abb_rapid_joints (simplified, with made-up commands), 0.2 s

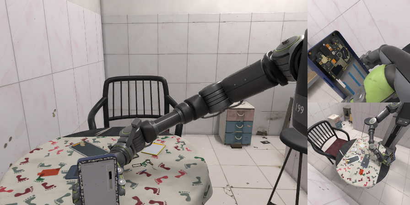R joints 49 37 110 67 -26 -43 -22, 541 34 76, -33 91 -26, 94 34 0, 74, tips 16 6 114, 26 97 111, 7 95 114, -12 46 59, -25 44 54. Torso joints 586. Camera 399 429 383, 6 -96 -26, -100 -6 -1
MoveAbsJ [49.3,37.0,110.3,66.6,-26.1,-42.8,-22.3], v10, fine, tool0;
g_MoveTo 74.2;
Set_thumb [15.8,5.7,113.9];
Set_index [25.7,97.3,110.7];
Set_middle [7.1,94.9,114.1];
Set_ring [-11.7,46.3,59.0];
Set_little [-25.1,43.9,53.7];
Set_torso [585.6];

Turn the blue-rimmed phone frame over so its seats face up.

MoveAbsJ [52.6,39.9,107.6,71.4,-28.9,-39.5,-18.5], v100, fine, tool0;
g_MoveTo 59.1;
Set_thumb [16.7,22.1,113.5];
Set_index [25.4,92.5,111.8];
Set_middle [7.0,85.6,114.4];
Set_ring [-11.7,46.3,57.6];
Set_little [-24.9,43.8,52.3];
